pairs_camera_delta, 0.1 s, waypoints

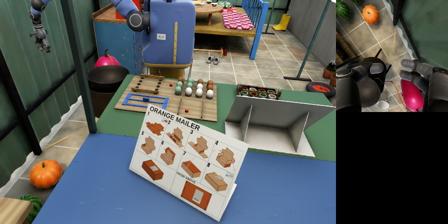R -954 -474 1775, -3 81 58, -75 -41 52, 38, tips 0 -31 159, 15 29 160, -15 29 160. Base. Camera 1604, 3 -81 -59

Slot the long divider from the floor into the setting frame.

position x=-1 y=+35 z=+24 rotation rx=-0.6 ry=+0.7 rz=+0.1 grip=+1 thumb thumb_x=+0 thumb_y=+0 thumb_z=+0 index index_x=+0 index_y=+0 index_z=+0 middle middle_x=+0 middle_y=+0 middle_z=+0 | base forward=+0 left=+0 turn_left=+0.0
